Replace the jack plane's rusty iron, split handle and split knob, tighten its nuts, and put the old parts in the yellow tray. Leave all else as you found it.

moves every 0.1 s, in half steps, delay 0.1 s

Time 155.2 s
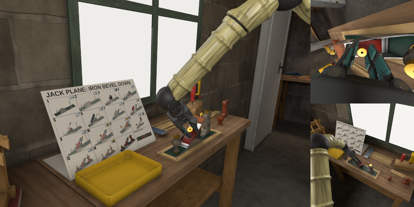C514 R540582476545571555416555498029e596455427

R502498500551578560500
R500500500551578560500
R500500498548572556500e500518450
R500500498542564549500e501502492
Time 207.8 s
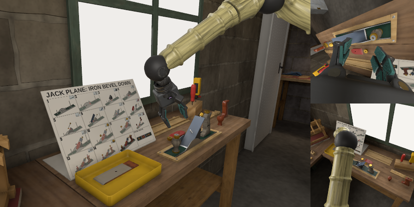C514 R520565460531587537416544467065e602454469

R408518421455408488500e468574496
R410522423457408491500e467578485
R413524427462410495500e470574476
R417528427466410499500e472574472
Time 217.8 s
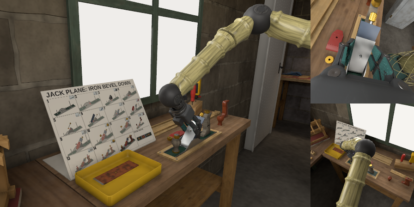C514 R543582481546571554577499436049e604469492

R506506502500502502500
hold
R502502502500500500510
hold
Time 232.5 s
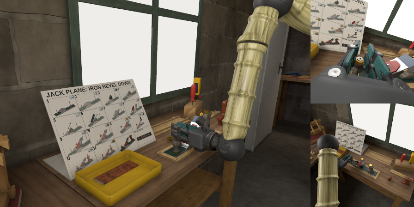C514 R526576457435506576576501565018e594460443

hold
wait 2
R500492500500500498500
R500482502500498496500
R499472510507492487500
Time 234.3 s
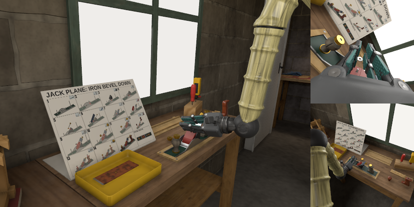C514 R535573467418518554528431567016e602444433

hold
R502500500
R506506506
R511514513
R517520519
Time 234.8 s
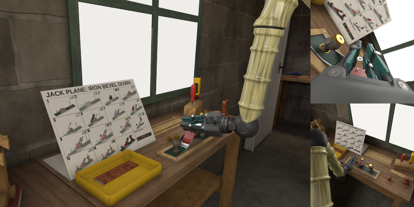C514 R536573468418518554528431567016e602444433

R520524524
R519520520
R513514513
hold
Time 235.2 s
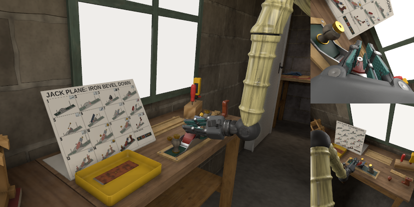C514 R539578472418518554528431567016e600448435

hold
hold
R500500500
R502502500
R502502502
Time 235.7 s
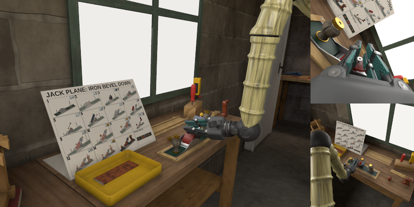C514 R540579473418518554528431567016e599449436

R502504502
R504506504
R506506504
hold
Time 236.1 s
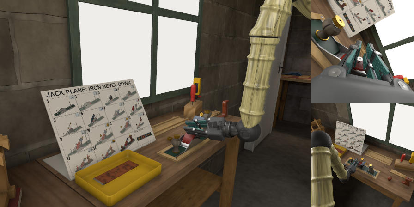C514 R541580474418518554528431567016e599450436

hold
hold
R502502502e499502512
R504504504e497504514
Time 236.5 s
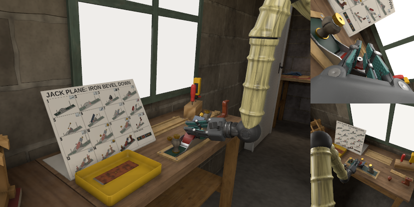C514 R541580474418518554528431567016e599450437

R506506506e497504508
R504506504e498506504
Re498504502
R502500500500500502510
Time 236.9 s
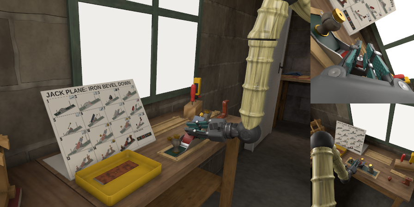C514 R542581475418518554528431567016e598451438

R502500500500500500508
hold
hold
hold
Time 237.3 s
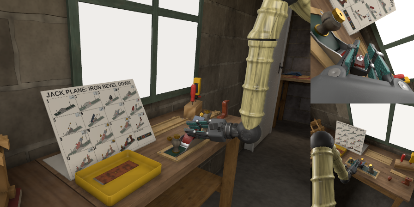C514 R542582475418518554528431567024e598451438

hold
R499490492
R495482484500500500520
R490474477
R484472477
R477476486
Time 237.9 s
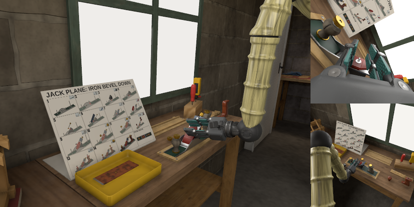C514 R541578472418518554528431567042e600448436

R470482500498500500500
R467490511486502497500
R468494520474504494500e523466562
R472498522456510493500e535456597
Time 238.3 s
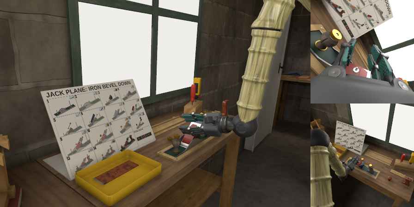C514 R534574472419523554528435571044e604442441

R478502520440516493500e545454620
R480502519432524493500e552458628
R480506519429528488500
R480508521431530479500
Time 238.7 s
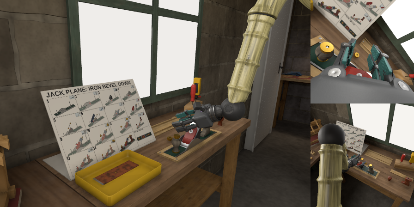C514 R529575476427546550536463586044e611435460

R484510521440526473500
R487504513460516477500
R491504507477506480500
R496504506487502483500
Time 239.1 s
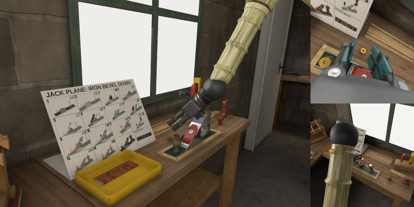C514 R526577480446577535549494587044e617429468

R498504506489502483500e490492445
R495502508489502485500e493498461
R493502508489502487500e498504502
R493504508487502485500e507512561
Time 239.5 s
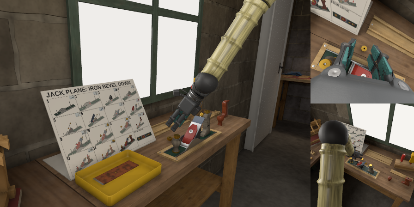C514 R524577482456585529549496587044e616429462

R495508510485502481500e517526614
R497510512486500479500e520538626
R497508512486500479500e516544610
R495508508486500479500e509546587
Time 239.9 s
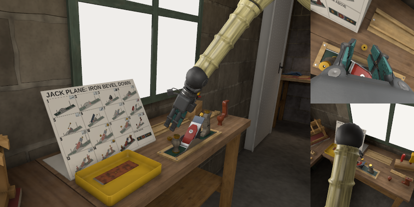C514 R523579484469593521550498587044e619436485

R493508508484498477500e508554583
R495512512484498475500e504566581
R495516518482500475500
R495520518482500475500
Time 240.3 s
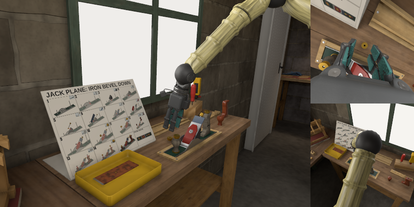C514 R522581486484598511549498587044e620445497

R495516512486500479500
R497510508489500485500
R500504504
hold
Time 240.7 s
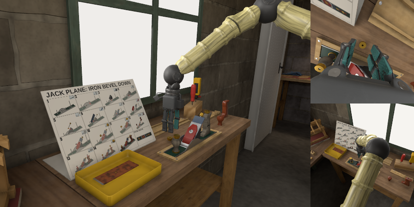C514 R521584489499600500549500587044e618457506

hold
hold
hold
hold
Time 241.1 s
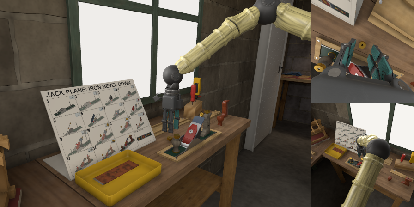C514 R521585489500600500549500587044e618458507

R500506500500500500492
R500516498
R498532498
R498540500
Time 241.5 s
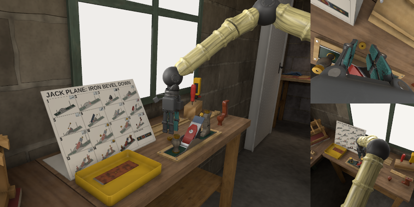C514 R521587489500600500549500587036e618459507

R500542500
R500534500
R500522500
R502514498
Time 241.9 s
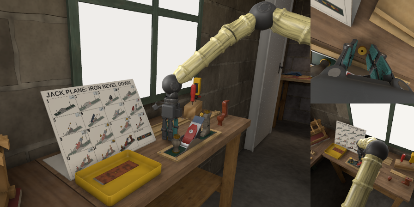C514 R521596490500600500549500587036e614465506

R500506498
hold
hold
R500498500500500500476
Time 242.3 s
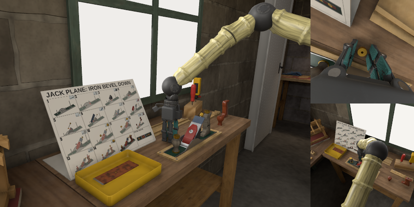C514 R521597489500600500549500587036e614465506

hold
hold
hold
hold
hold
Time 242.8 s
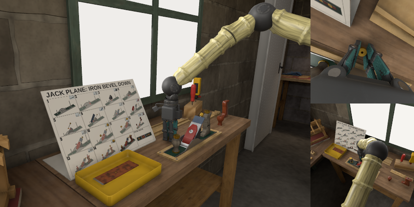C514 R521597490500600500549500587019e614465506

R500488498500500500490
R500476498
R500460498502500498500
R502452498504498496500
R500458496509496493500
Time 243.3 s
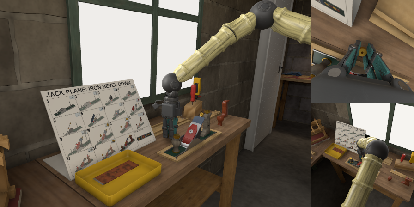C514 R521591489501600500549499587019e616461505

R500470494511496489500
R505472484517490483500
R512466473524484478500
R526460454531476468500
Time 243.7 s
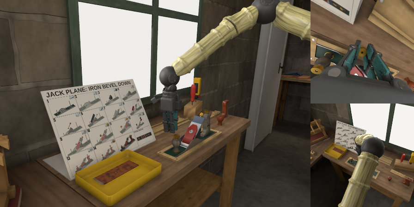C514 R521584488508599508545489589019e613457499

R537458441533470460500
R543464435534470454500
R543472437532470452500
R536484449526474456500
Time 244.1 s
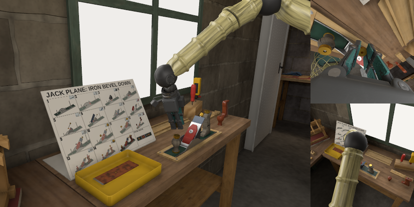C514 R530575475531587538516456589019e604452472

R527494460521482464500
R518500475514488475500
R509502487507492485500
R504502494503496492500
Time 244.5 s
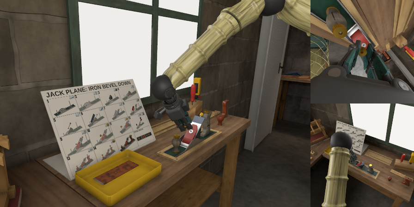C514 R535574468544572553493444582019e599456460

hold
hold
hold
R505506508e501502512
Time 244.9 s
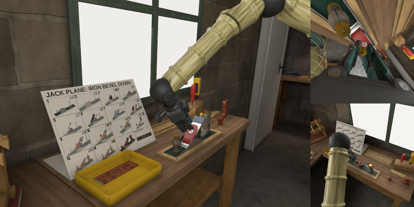C514 R535574468545571554491443582019e598456460

R511512519e501504518
R516520527502500500500e503504518
R516522529
R512518523
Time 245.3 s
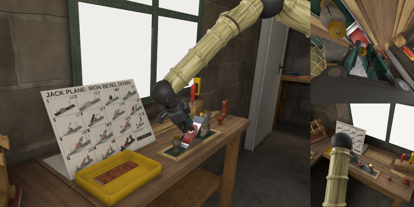C514 R537577471545571555491443581018e598457463

R509512515500500502500
hold
hold
hold
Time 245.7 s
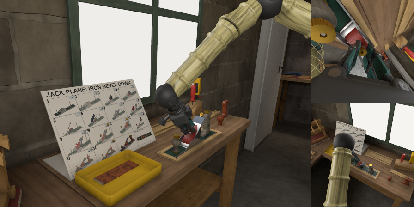C514 R539580475544571555491442581018e599457465

hold
R502500500
R502502502
R502502502
R502504502
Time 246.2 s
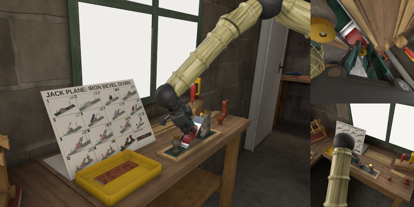C514 R539580475544571555491442581018e599458465

R504504504
R506506504
hold
hold
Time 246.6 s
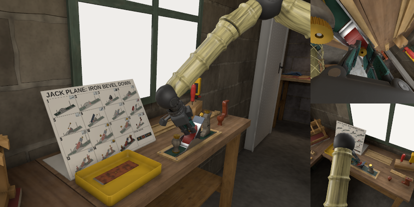C514 R540581476544571555491442581018e599458466

hold
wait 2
R502502502
R504504502504506504500
R502502502522534526500
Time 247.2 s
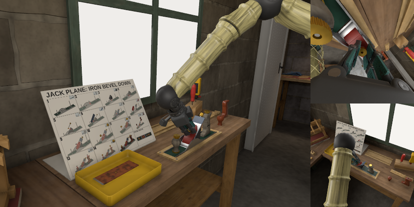C514 R540582476544571555491442581018e599458466

R502500502540562547500
R502502502550576558500
R502502500551580560500
R502502500551580560500
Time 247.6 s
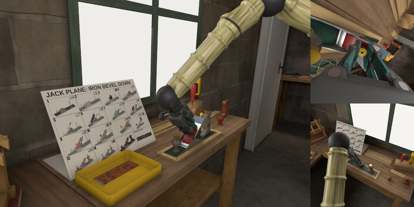C514 R540582476544571554540430559018e598456458

R502502500553580560500
R502502502553580560500e495498435
R502502502552578558500
R502502502552578558500
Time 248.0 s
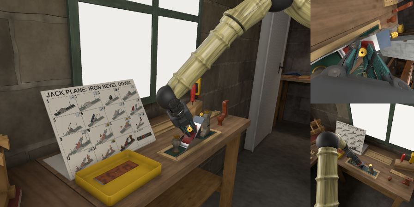C514 R540582476544571554587450494018e597454444

R502502502553580560500
R502502502553580560500
R502502502552580558500
R502502502552580558500
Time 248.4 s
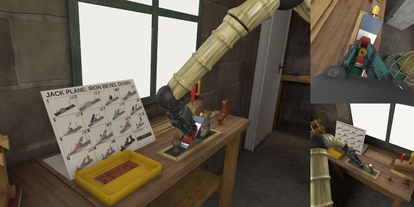C514 R540582476544571554575504434018e597455428

R502502502552578558500
R500502502548572554500e498522448
R500502502544564548500e498514474
R500502502541562545500e498506496
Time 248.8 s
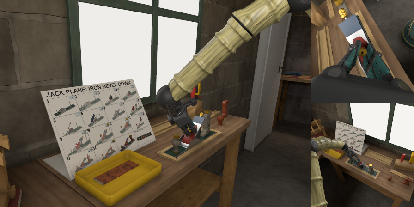C514 R540582476544572554515553417018e597459414

R500502502541562545500e497500510
R500502502541560545500e498502506
R500500502539560545500e498504498
R500500502539560545500e500502500
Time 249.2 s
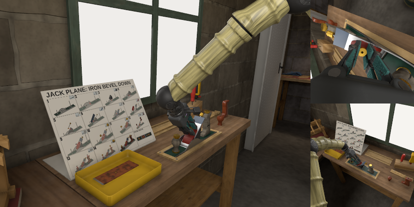C514 R540582476544571555453570447018e597459414

R500500502541562545500e500500504
R500500502541562545500e498504498
R500500502541560545500e498502500
R500500502541560545500e500502500
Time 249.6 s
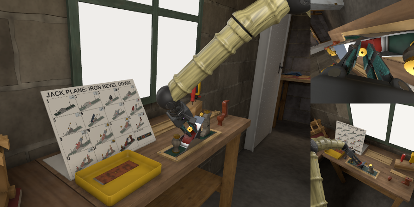C514 R540582476545571554416555497018e596459414

R500500502540562547500e500500504
R500500502540560547500e500500502
R500500502541560545500e500500506
R500500502541560545500e498504500
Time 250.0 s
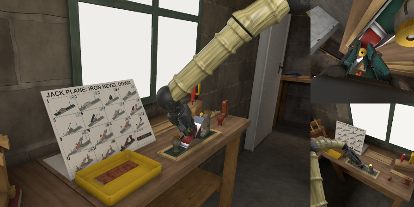C514 R540582476544571555414516549018e597459414

R500500502533548537500e500498506
R500500502517526519500
hold
hold
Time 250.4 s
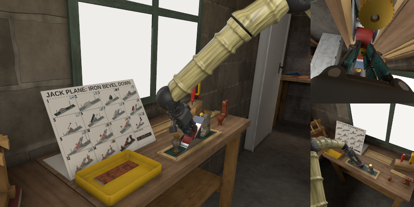C514 R540582476544571555431488571018e596459415

R500500502500498498511
hold
hold
hold
